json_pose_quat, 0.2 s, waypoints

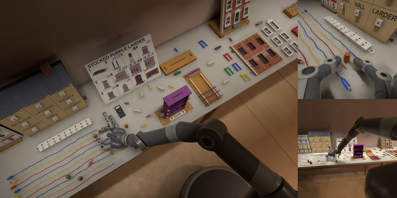R 862 349 56, 73 50 -47, 59 -81 5, 28, tips 0 -27 176, 30 125 157, 0 25 178, -30 125 157. Base. Camera 464 342 1300, 28 -26 -92, -68 -74 0
{"arm": {"position": [0.862, 0.349, 0.056], "rotation": [0.139, -0.811, -0.277, -0.497], "gripper": 0.028, "thumb": [0.000, -0.027, 0.176], "index": [0.030, 0.125, 0.157], "middle": [0.000, 0.025, 0.178], "ring": [-0.030, 0.125, 0.157]}, "base": [0.000, 0.000, 0.000]}

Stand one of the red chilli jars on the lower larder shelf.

{"arm": {"position": [0.881, 0.362, 0.042], "rotation": [0.136, -0.811, -0.274, -0.498], "gripper": 0.027, "thumb": [0.000, -0.026, 0.176], "ring": [-0.030, 0.125, 0.156]}, "base": [-0.001, 0.000, -0.001]}
